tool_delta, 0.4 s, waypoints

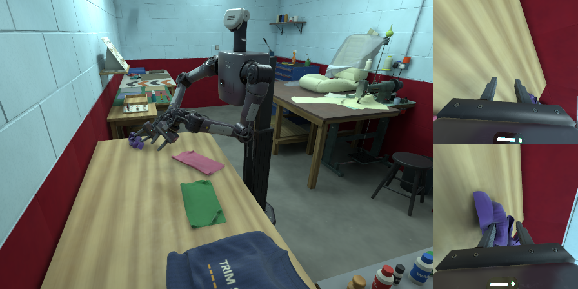R -503 614 1417, -86 50 -13, -49 -87 -7, 45. L -304 514 1096, -65 76 5, -69 -61 39, 39. Base. Camera 1463, 0 42 91, 100 0 0

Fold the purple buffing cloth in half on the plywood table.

R500498502500500500460 L500500500500500500500 B500500500
